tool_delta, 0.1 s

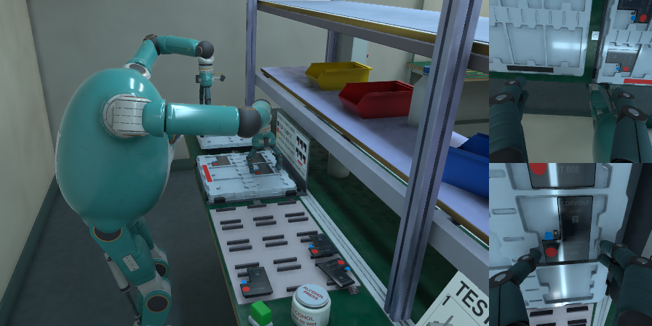R 89 667 1464, 9 100 -3, 97 -8 25, 88, tips 0 -54 146, 12 52 147, -12 51 147. L -155 499 1721, 0 100 1, 23 1 -97, 126, tips 0 76 146, 12 -74 147, -12 -74 147. Base. Camera 709, 1 40 91, 100 -1 0

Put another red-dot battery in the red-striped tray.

R486500484505503500504t500496500i500500500m500500500 L500500499500500500500t500500500i500500500m500501500 B500500500
